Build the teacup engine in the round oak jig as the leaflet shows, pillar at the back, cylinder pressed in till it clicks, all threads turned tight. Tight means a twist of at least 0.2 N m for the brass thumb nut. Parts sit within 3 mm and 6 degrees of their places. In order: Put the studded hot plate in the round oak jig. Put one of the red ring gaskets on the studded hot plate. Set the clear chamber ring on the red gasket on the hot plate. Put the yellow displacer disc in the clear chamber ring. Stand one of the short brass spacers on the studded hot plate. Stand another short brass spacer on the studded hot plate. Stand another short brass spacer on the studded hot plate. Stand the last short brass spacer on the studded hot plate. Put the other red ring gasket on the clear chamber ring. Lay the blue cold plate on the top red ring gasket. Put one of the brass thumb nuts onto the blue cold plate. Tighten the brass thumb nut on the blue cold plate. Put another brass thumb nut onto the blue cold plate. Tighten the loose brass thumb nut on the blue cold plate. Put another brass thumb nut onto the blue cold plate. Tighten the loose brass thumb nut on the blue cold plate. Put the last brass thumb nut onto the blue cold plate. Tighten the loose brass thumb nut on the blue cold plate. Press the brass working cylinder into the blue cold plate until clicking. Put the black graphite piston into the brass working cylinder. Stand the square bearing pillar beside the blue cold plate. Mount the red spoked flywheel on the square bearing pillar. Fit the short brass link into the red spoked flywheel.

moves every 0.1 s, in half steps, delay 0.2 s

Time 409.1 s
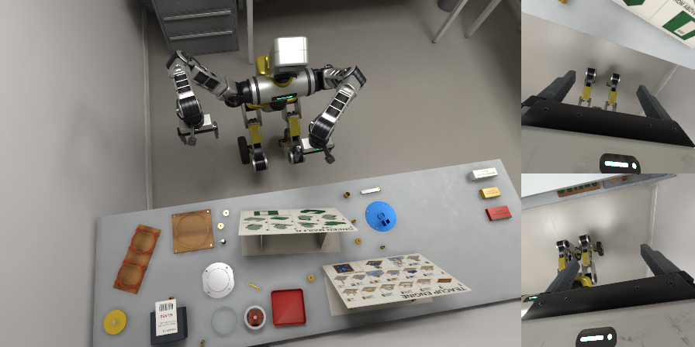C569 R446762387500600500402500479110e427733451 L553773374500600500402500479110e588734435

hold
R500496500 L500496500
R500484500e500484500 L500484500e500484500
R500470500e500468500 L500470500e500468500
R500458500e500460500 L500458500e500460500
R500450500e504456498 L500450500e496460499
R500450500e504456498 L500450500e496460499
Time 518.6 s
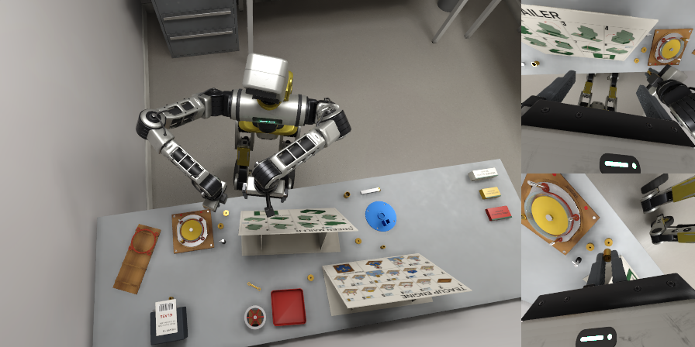C569 R456799326501600501536499593012e410729379 L506745323500600500401500510110e559705369

R447518406e527534460
R458530426e525536463
R472542447e519536471
R485542469e511528481
R496536489e504516491
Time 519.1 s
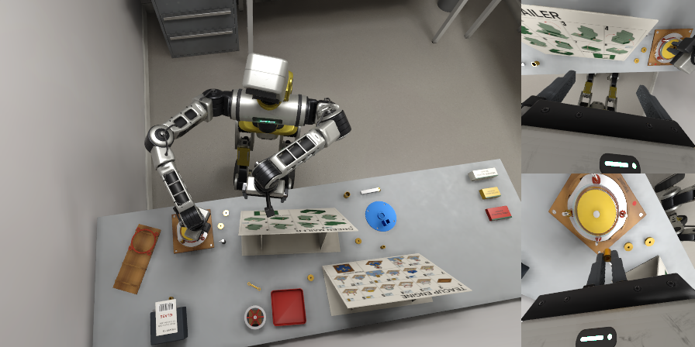C569 R444805305501600501536499593012e417738370 L506745323500600500401500510110e559705369

R500520497
R500506500
hold
hold
hold
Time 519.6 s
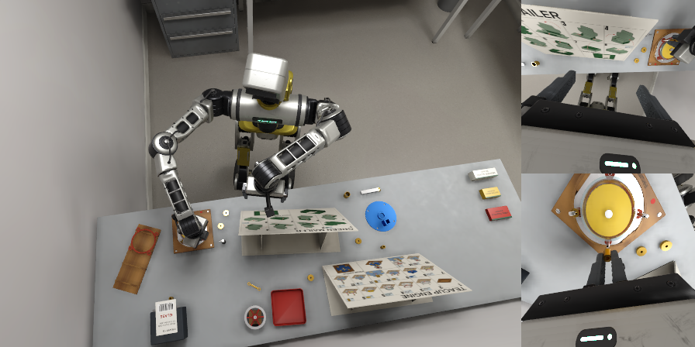C569 R443812303500600500536500593012e417741368 L506745323500600500401500510110e559705369

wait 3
R503504500500498497500
R503508500
R500510500498500499500
R500510500
R500512500
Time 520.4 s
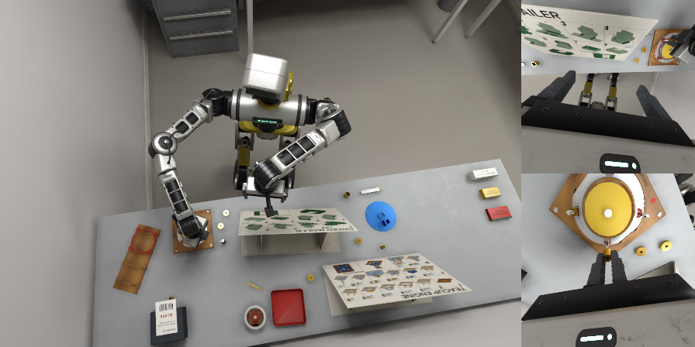C569 R443813303502600499536500593012e417741368 L506745323500600500401500510110e559705369

R500512500
R500510500
R500510500
R500510500
R500510500
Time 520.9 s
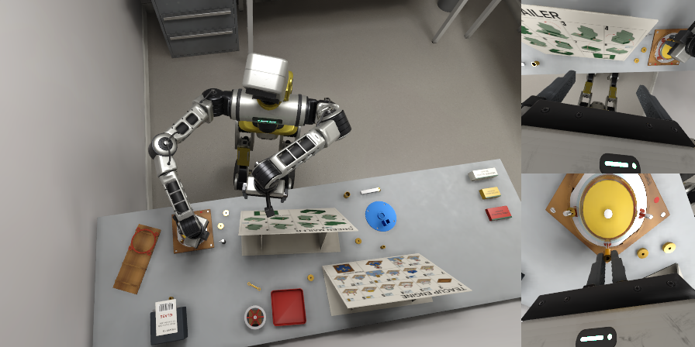C569 R443816303502600499536500593012e417743368 L506745323500600500401500510110e559705369

R500512500
R500512500
R500512500
R500510500
R500510500
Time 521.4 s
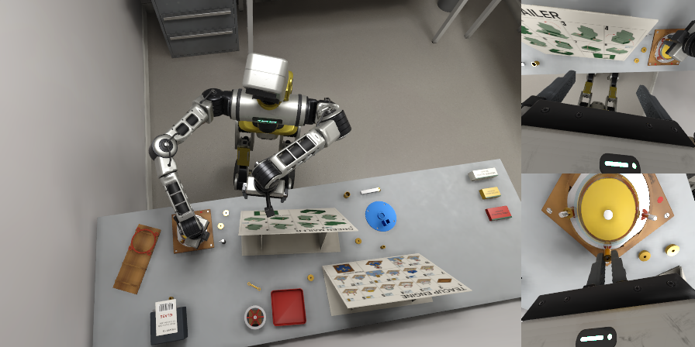C569 R443820303502600499536500593012e417744368 L506745323500600500401500510110e559705369

R500510500
R500510500
R500510500
R500512500
R500512500
